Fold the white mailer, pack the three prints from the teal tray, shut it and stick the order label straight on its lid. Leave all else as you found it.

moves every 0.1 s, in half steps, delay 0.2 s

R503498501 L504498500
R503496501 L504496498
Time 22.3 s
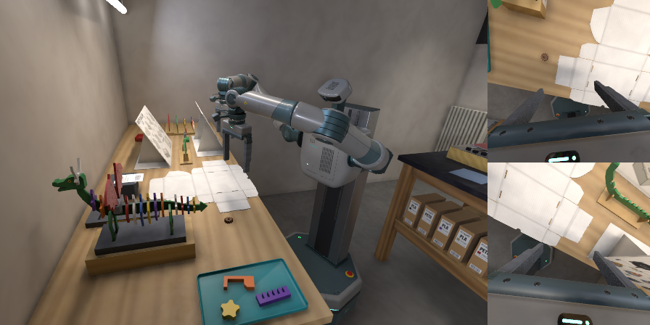C524 R479606584500600500440500580128e514544661 L496605479500600500440500580128e572551442

R502490499e497492497 L504492498e496496502
R504482498e497484497 L502484499e496488502
R504474498e497474497 L503474501e496478502
R504466500e497468497 L503466501e496470502
R503458501e498460496 L504458500e497462503
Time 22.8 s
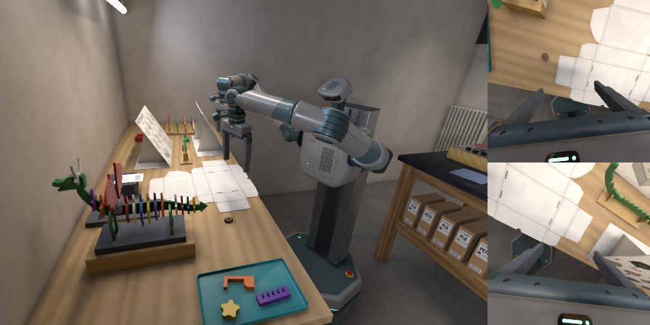C524 R479605584500600500440500580128e514543661 L496604479500600500440500580128e572550442

R503450501e498452496 L504450500e497456503
R504442498e500446496 L504442498e497450503
R504434498e500442496 L502434499e496446506
R504434498e498442496 L502434499e496446506
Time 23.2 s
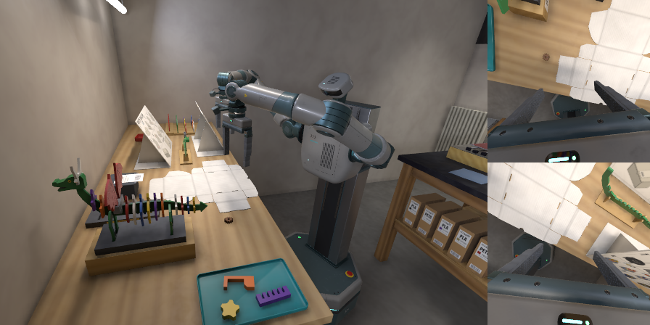C524 R479598584500600500440500580128e514537661 L496597479500600500440500580128e572543442

R503438501e498444496 L503438501e495446504
R503444501e497446497 L504444500e496448502
R504446500e497446497 L504446500e496450502
R504446498e497446497 L504446500e496450502
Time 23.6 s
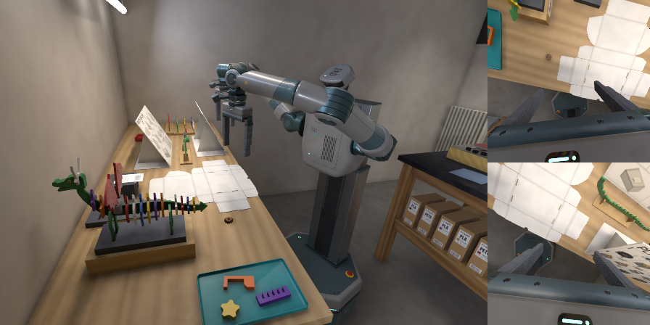C524 R479588584500600500440500580128e514527661 L496587479500600500440500580128e572534442

R504444498e497446497 L504444498e496450502
R504442498e498444496 L504442498e497448503
R504444500e498446496 L504444498e497450503
R504446500e497448497 L504448500e495452504
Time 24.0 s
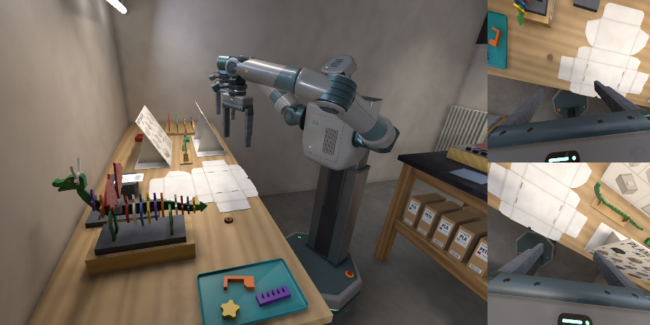C524 R479579584500600500440500580128e514518661 L496578479500600500440500580128e572525442

R503448501e497450497 L504450500e495452502
R503444501e497448497 L503446501e495452502
R502444499e497446497 L502444499e495450502
R504442498e497444497 L503442501e495448504
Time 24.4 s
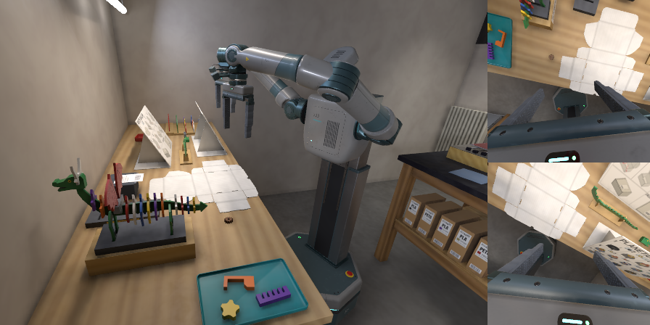C524 R479570584500600500440500580128e514509661 L496569479500600500440500580128e572516442

R504444498e497444497 L504444500e496448502
R504442500e498444496 L504442500e497446503
R504442500e498444496 L504442498e497448503
R504444500e498446496 L504444498e497450503
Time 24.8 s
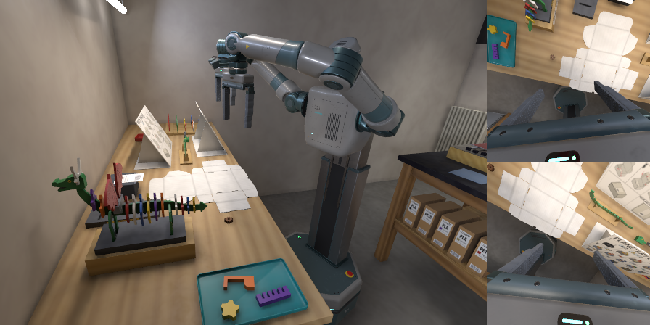C524 R478561584500600500440500580128e514500661 L496560479500600500440500580128e572507442

R504446500e497448497 L504446500e496452502
R504448498e497448497 L504448500e496452502
R504444498e497448497 L504446500e495450502
R504446498e497446497 L504446498e496450502
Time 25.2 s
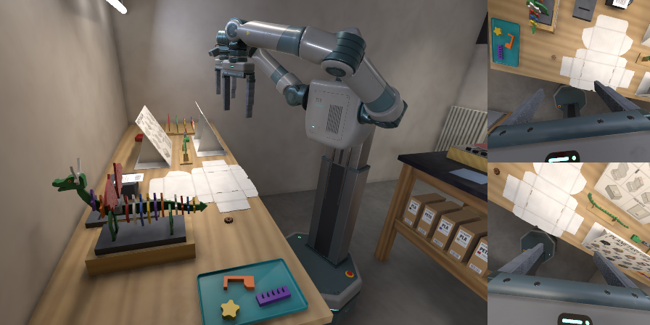C524 R479552584500600500440500580128e515491661 L496551479500600500440500580128e572498442

R504444500e497446497 L504444498e495448502
R504444500e497444497 L504444500e495448502
R504442500e497444497 L504444500e495448502
R503440501e498442496 L504442500e495446504
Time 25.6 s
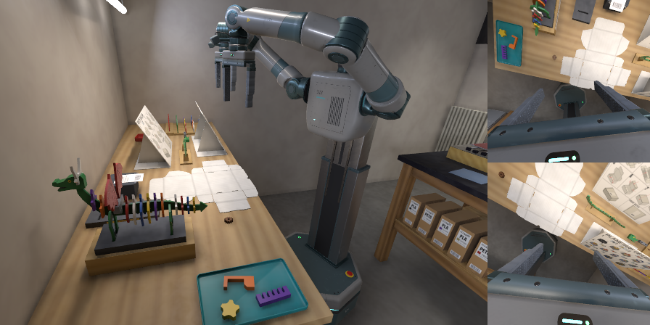C524 R479543584500600500440500580128e514482661 L496542479500600500440500580128e572489442

R503442501e497444497 L504442498e495448504
R504442498e496444495 L504442498e495448504
R504444498e496446495 L504442500e495448504
R504444498e496446495 L504444500e495450504
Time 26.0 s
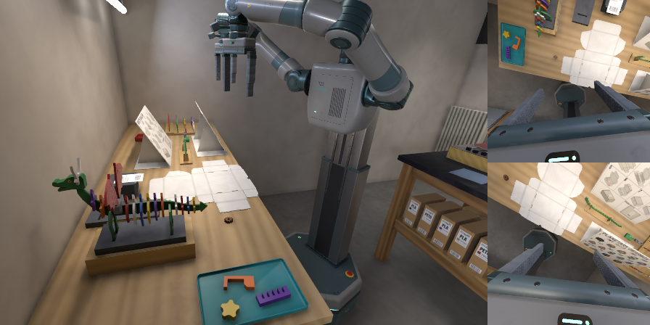C524 R478533584500600500440500580128e515473661 L496532479500600500440500580128e572479442

R504444500e497446497 L504444500e495450504
R504444500e497446497 L504444500e495450502
R504444500e497444497 L504444500e495448502
R504446500e497444497 L504448500e496450502
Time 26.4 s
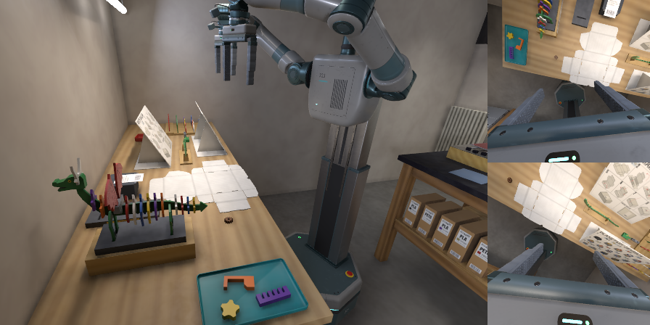C524 R478524584500600500440500580128e514464661 L496523479500600500440500580128e572470442

R504452500e495448498 L504454498e496452500
R504460498e495456498 L504462498e496460500
R504470498e494466496 L504470498e496470502
R504478498e496478495 L504478500e495482502
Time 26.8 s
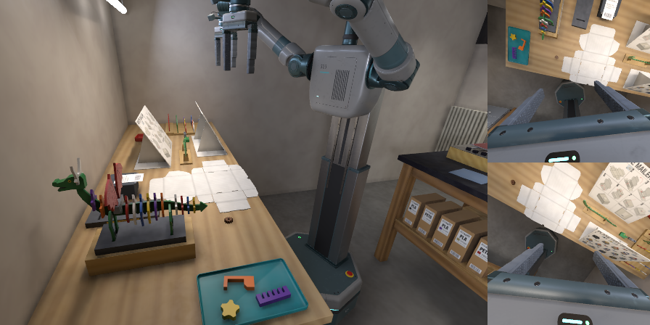C524 R479516584500600500440500580128e514455661 L496515479500600500440500580128e572461442

hold
hold
hold
hold
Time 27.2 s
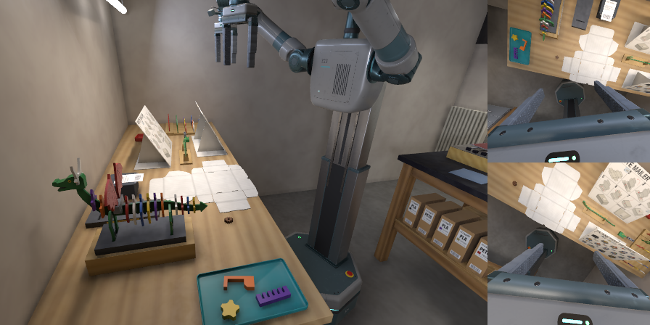C524 R479512584500600500440500580128e514450661 L496511479500600500440500580128e572456442

L504496498 B502501492
R504496500 B507504476
B513507458
B518509444
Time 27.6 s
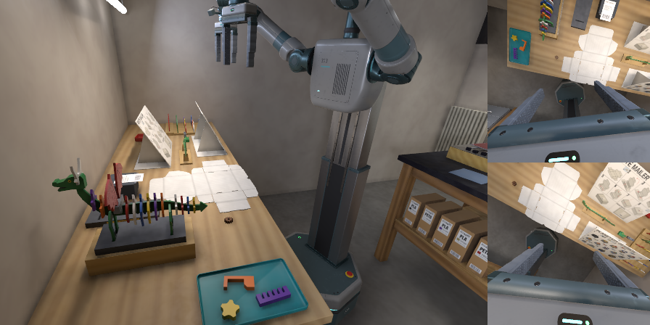C524 R479511585500600500441500581128e514450661 L495510480500600500441500581128e571456442

B521510435
B522511431
B521511433
B518509440
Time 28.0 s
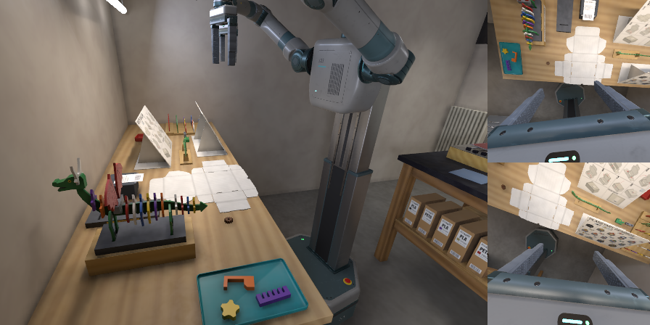C524 R481512602500600500455500590128e527450670 L480511496500600500455500590128e551457445

B514507453
B509505470
hold
hold
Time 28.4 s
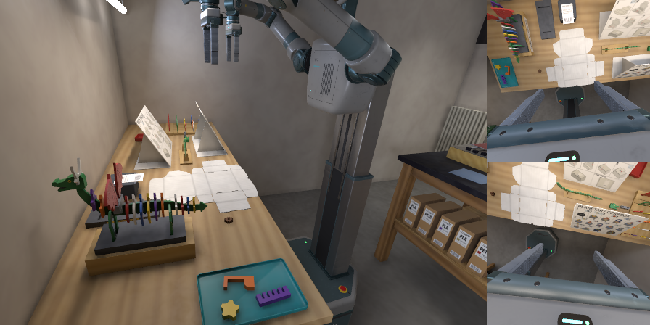C524 R486512617500600500470500595128e545450678 L469511513501600500470501595128e529456452

hold
hold
hold
hold
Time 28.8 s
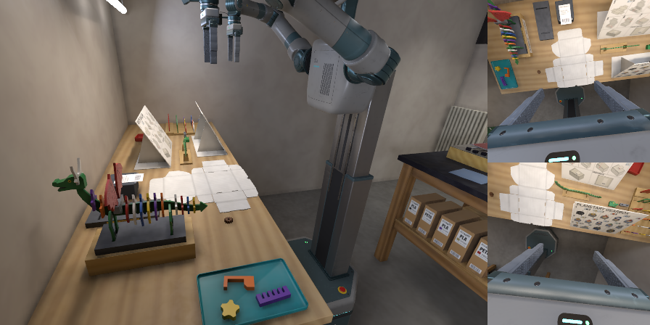C524 R487511618500600500471500596128e547450679 L469510513500600500471500596128e527456453

L503538477496516502493
L505576454493532503487
L509608437492544506500
L513614437490548507493e496556438
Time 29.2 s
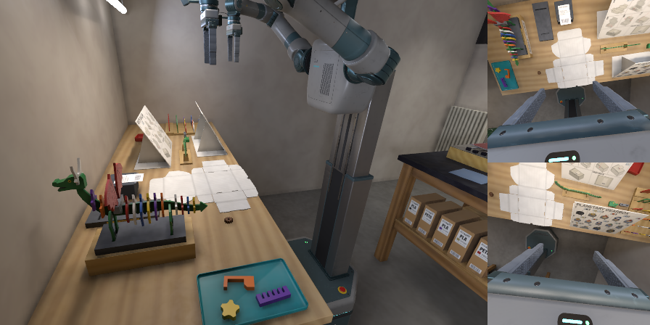C524 R487512618500600500471500596128e546450679 L468513512500600499475501597115e527457452

L516616444490548507500e499554444
L521616455489548505494e498554452
L528616465489548505500e497556455
L534616474489548505493e497558460
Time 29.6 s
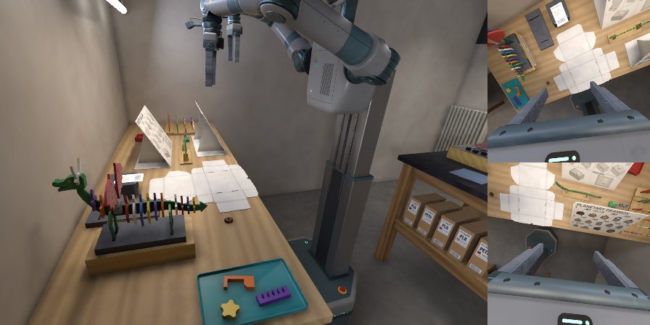C524 R487511617500600500471500596128e546450678 L470533502495600494502507600102e526466441

L539616480490548507500e497558464
L546616486490548507493e498556470
L551616492492548506500e495556478
L557616500491548504494
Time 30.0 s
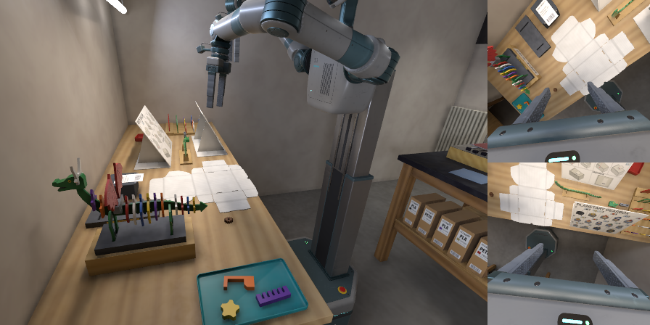C524 R487512618500600500471500596128e547450679 L475553498490599489529513595088e526475434

L562616511491548504500
L568616520489548505493
L573614526490548507500
L578612532490546507494e477560528
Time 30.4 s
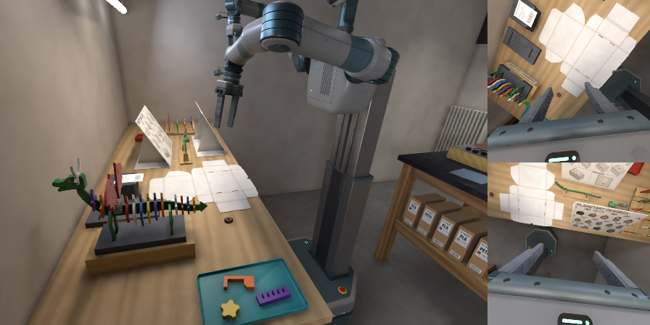C524 R487511618500600500471500596128e546450679 L484573498483598487554520582075e526484430

L581610538491544504500
L583606543491544504495
L583602548491542504500
L587600551491542504495
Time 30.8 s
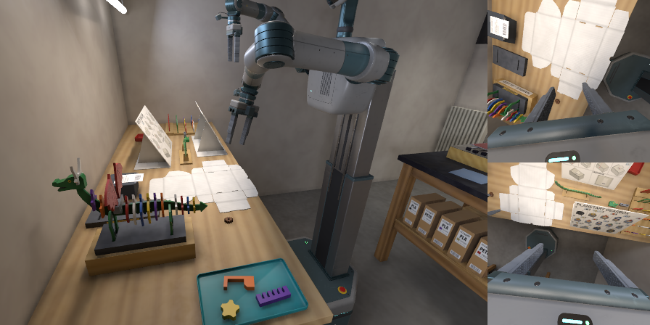C524 R487512618500600500471500596128e546450679 L496592504476596487573527563064e522495434

L589596556493540503500
L588594559493538503496e475584581
L580598556494534505500e481588583
L570608547495528504500e489594577
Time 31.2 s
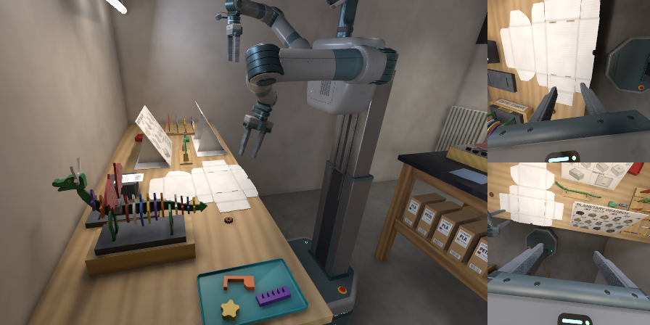C524 R487511618500600500471500596128e546450678 L510609513471595488585531542055e517508444

L546620529496518502500
L526622514498510501500
L510590502
hold
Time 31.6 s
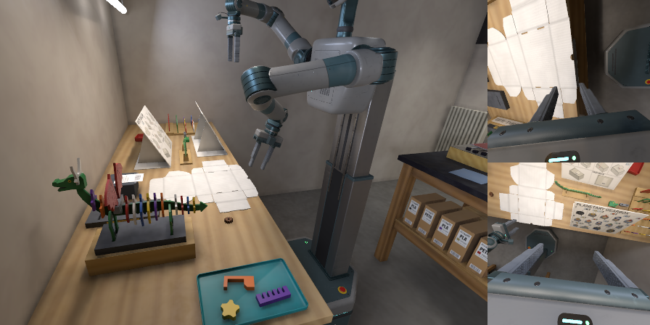C524 R487512618500600500471500596128e546450678 L520628521467594490590534528055e515523457

hold
L503500501
hold
hold
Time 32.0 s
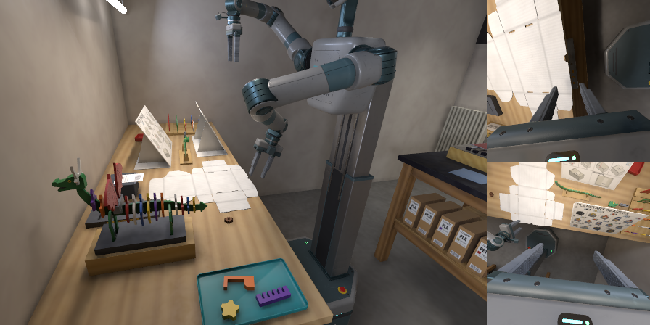C524 R487511618500600500471500596128e546450678 L521637521467594490590534527055e516533459

hold
R504500498
R503504503498502501500 L503498497
R501512508496502500500e502512510
R500518515494504501500e507518515
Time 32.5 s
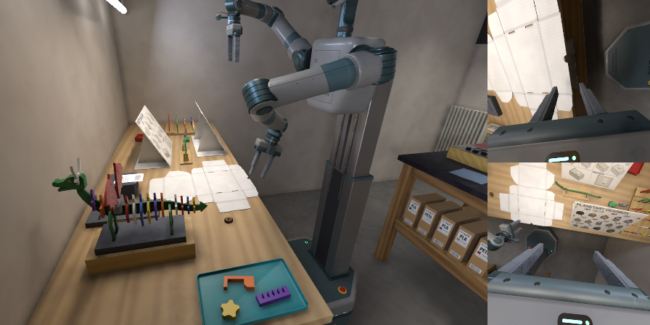C524 R487512618500600500471500596128e546450678 L521637521467594490590534527055e516533459

R499526518494504501500e508524518
R498534521491506500500e508534523
R499542522489506500500e510540526
R497550523487508499500e511546530
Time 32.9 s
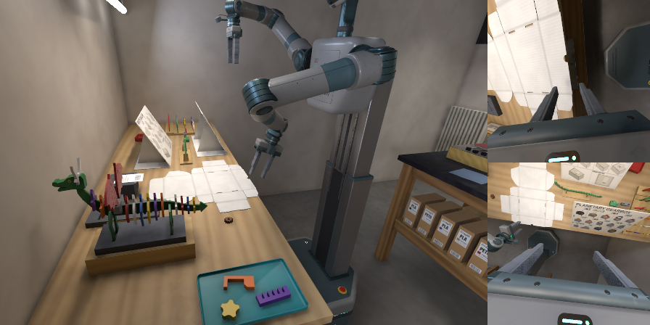C524 R486515620500600497473503596128e548453681 L521637521467594490590534527055e516533459

R497558523487508499500e510554533
R498566521484506499500e509562533
R499576516484506499500e509570533
R500584509481504498500e506578532
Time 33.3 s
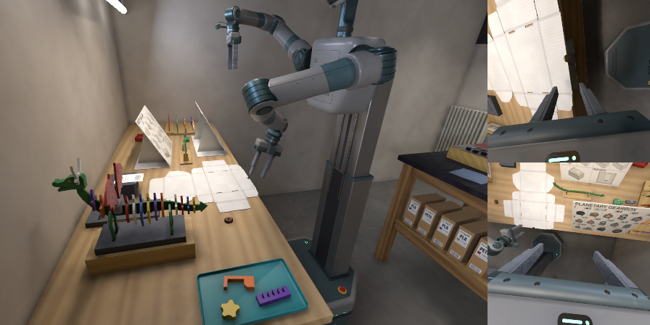C524 R485523624501599490477510597128e550461686 L521637521467594490590534527055e516533459

R501592502481504498500e502582530
R500596491479502498500e500590529
R502602479479500498500e494598525
R502608466477498497500e487602519
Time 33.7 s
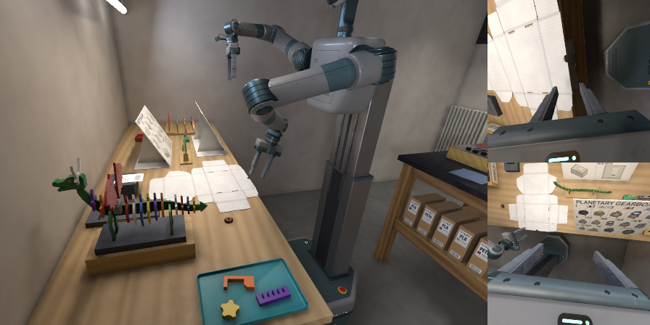C524 R485537627502598479480521596128e552474692 L521637521467594490590534527055e516533459

R505610454479496497500e476606511
R505612438477494497500e472612506
R503612424477494497500
R497610411476494496500
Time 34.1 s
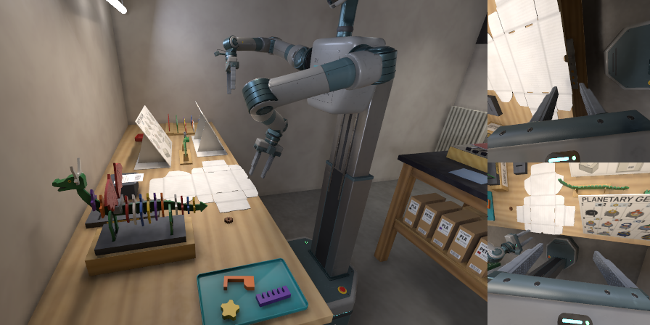C524 R484555622504594466480534592128e550489696 L521637521467594490590534527055e516533459

R491610399476496496500e441622476
R482608387477498493500e431624465
R473604378480500494500e424616453
R467598374481502493500e417604443
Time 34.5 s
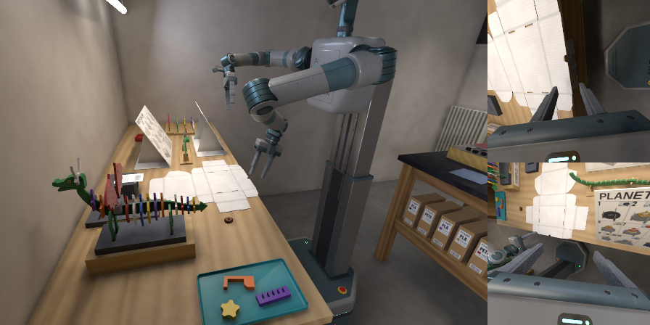C524 R484574609508588454478547586128e544509694 L521637521467594490590534527055e516533459

R468594372486504493500e415596433
R468588372488504492500e416588426
R470582371492504493500e415578420
R474576371495502494500e417568415
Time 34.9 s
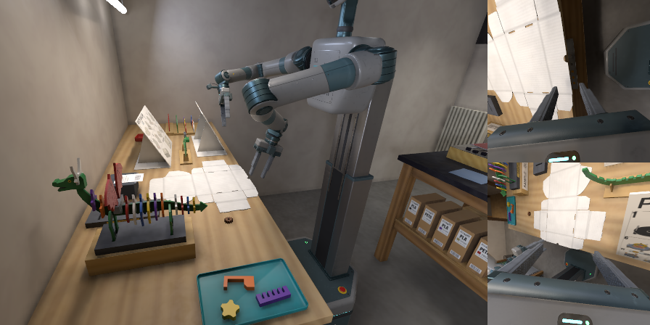C524 R479592588512582444481557580128e531527686 L521637521467594490590534527055e516533459

R478570374e418556412
R483564376499498498500e422546410
R486558381e426536410
R492552390503496501500e431528411
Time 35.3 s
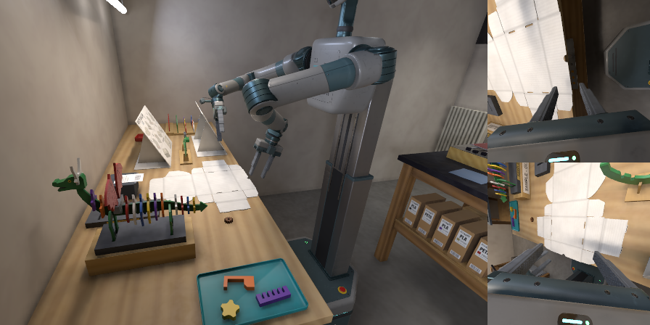C524 R474606567515579441484561578128e517539672 L521637521467594490590534527055e516533459

R493546398503496503500e437518414
R495540406503496503500e442514416
R497536416504496505500e449510422
R497530425504496505500e456508428
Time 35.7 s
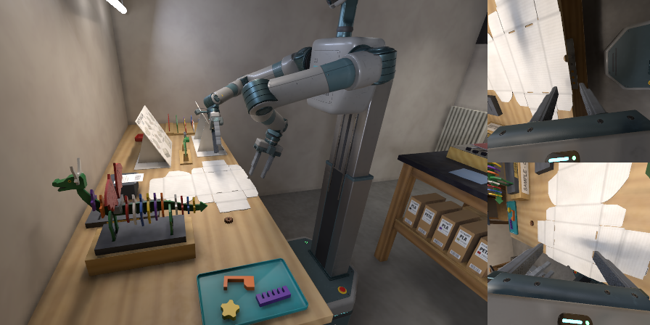C524 R471615547517579442483561578128e505545657 L521637521467594490590534527055e516533459

R499526435504494505500e461504434
R499520445504496505500e467500442
R502516455504496505500e473500451
R501512464e479500459
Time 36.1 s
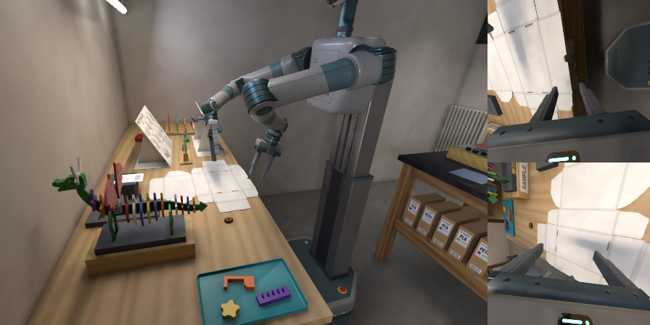C524 R470621534517581444480559578128e497546645 L521637521467594490590534527055e516533459

R501508473503498503500e483500468
R501504484e487498477
R502500490
hold
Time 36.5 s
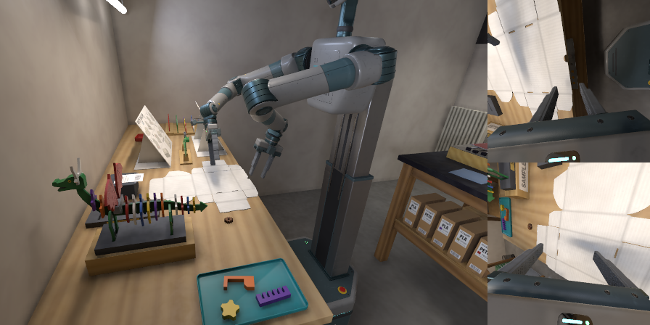C524 R470624527516582446477557579128e494545638 L521637521467594490590534527055e516533459

hold
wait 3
R505496498
hold
R506496499
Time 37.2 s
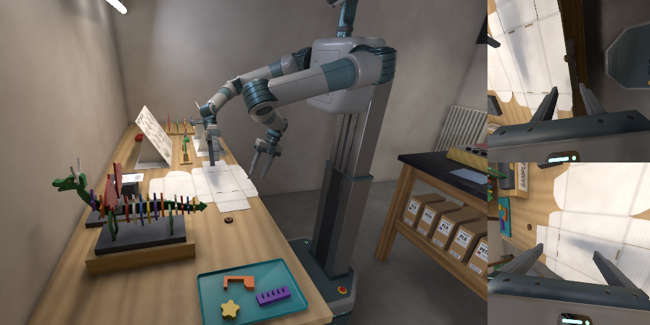C524 R470624526516583447477556580128e493545637 L521637521467594490590534527055e516533459

hold
hold
hold
R504540498500500500460
R501580497500500500460
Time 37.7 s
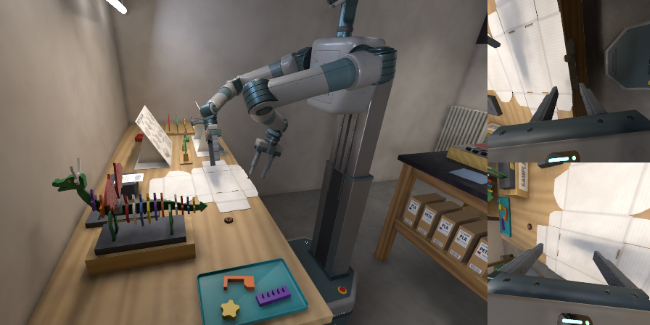C524 R471624526516583447476556580128e493545637 L521637521467594490590534527055e516533459

R504608498500500500460
R501600497499500503460
R504578498499500503460
R502558499501500502460
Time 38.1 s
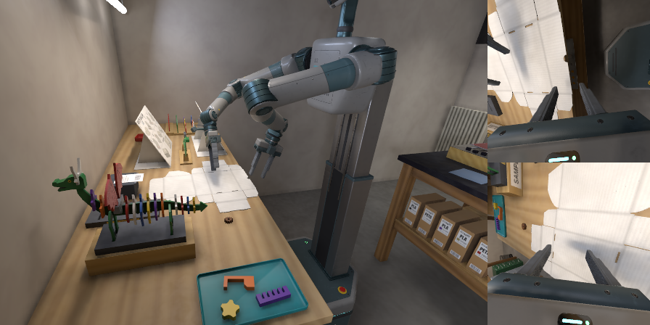C524 R470634526517583446477556579087e494550635 L521637521467594490590534527055e516533459

R502542499501500502460
R505536498501500502481
R516524493
R534516487
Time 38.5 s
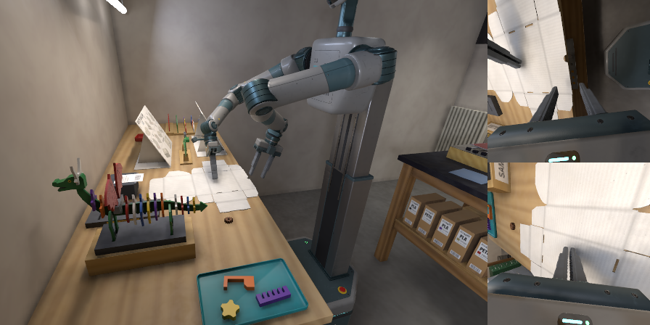C524 R471646526516583446476556579004e496557632 L521637521467594490590534527055e516533459

R548516480
R555518477
R546518481
hold
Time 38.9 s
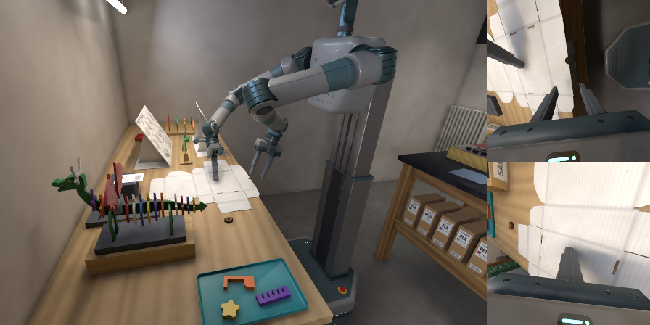C524 R473648525515583446475556579000e497558632 L521637521467594490590534527055e516533459

hold
R518516496
hold
R516516497
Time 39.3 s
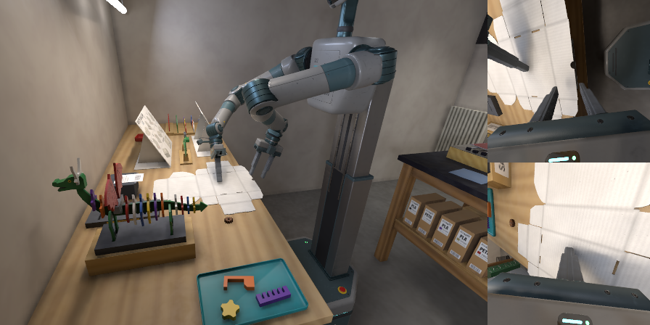C524 R476648523514583446475556579000e497558632 L521637521467594490590534527055e516533459

L499512498
L494536496e513538485
L490558493e523562478
L488570492500502500500e530574475
L481560491e531566471
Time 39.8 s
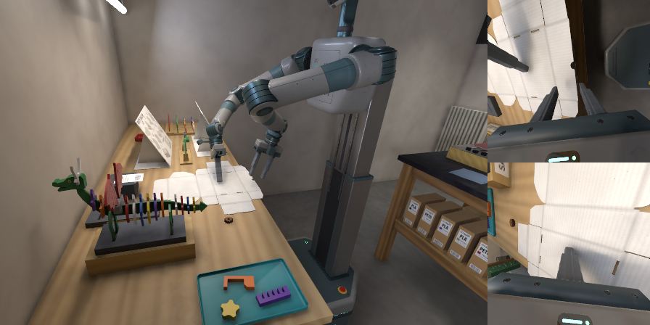C524 R477648523514583446475556579000e497559632 L520640521467594490590534527055e518538458

L471538489e525544469
L468508488
L476480491
L486462493
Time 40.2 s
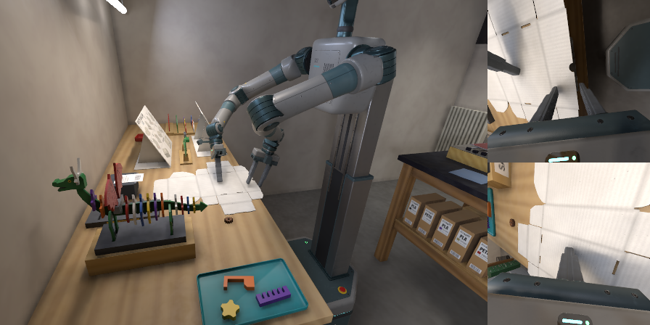C524 R477648523514583446475556579000e497558632 L517649520467594490590534526055e522546454

L481450493
L474444492
L466442489
L454442486e486444484
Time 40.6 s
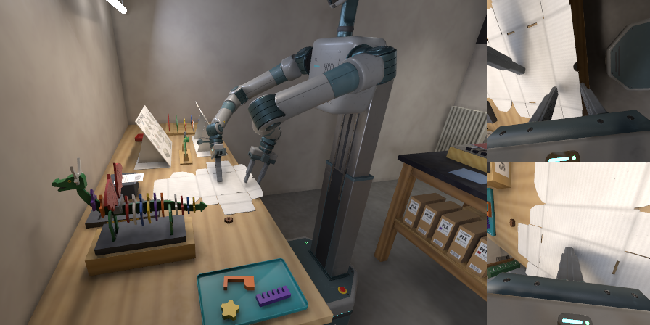C524 R477648523514583445475556579000e497558632 L515645519468594490591533526057e521543452

L442444483e487440482
L432454480e490444478
L428466478e495458480
L426482477e497468484
